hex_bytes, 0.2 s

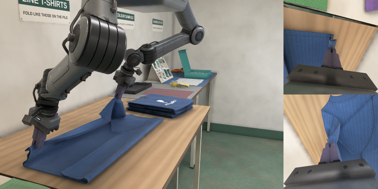R -115 279 1249, -34 92 20, 79 39 -47, 4. L -351 348 818, -34 93 16, -84 -38 39, 4. Base. Camera 423, 0 21 98, 100 0 0

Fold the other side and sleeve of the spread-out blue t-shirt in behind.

8108E281F86582C883F867FF7A77FF7A3812807FBE800800800
